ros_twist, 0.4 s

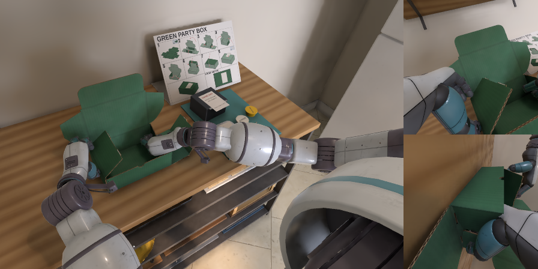R 713 110 889, 84 -14 -53, 12 99 -7, 0, tips 18 47 152, 30 65 154, 6 64 154. L 681 346 951, 48 -33 -81, -84 8 -53, 60, tips 22 -17 153, 30 -98 155, 6 -98 154. Base. Camera 64 425 1650, 54 -46 -71, -57 -82 9

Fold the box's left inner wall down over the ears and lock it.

right_twist: {linear: {x: 0.000, y: 0.000, z: 0.000}, angular: {x: 0.00, y: 0.00, z: 0.00}}
right_gripper: {position: 0.000}
right_thumb: {thumb_x: 0.000, thumb_y: 0.000, thumb_z: 0.000}
right_index: {index_x: 0.000, index_y: 0.000, index_z: 0.000}
right_middle: {middle_x: 0.000, middle_y: 0.000, middle_z: 0.000}
left_twist: {linear: {x: 0.022, y: -0.043, z: -0.002}, angular: {x: 1.04, y: -0.55, z: -0.87}}
left_gripper: {position: 0.061}
left_thumb: {thumb_x: 0.000, thumb_y: 0.000, thumb_z: 0.000}
left_index: {index_x: 0.000, index_y: 0.000, index_z: 0.000}
left_middle: {middle_x: 0.000, middle_y: 0.000, middle_z: 0.000}
cmd_vel: {linear: {x: 0.000, y: 0.000}, angular: {z: 0.000}}
